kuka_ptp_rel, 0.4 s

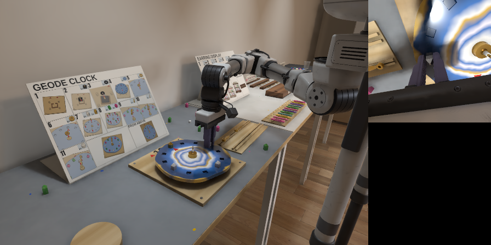R joints 21 97 -84 133 -82 90 100, 484 253 56, 1 0 -100, -21 98 0, 15. Torso joints 601. Base. Camera -14 777 426, 71 -59 -38, -64 -77 1

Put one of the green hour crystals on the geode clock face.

PTP_REL {A1 0.25, A2 0.87, A3 1.93, A4 -0.36, A5 1.91, A6 0.85, A7 -0.38}
GRIP(21.7)
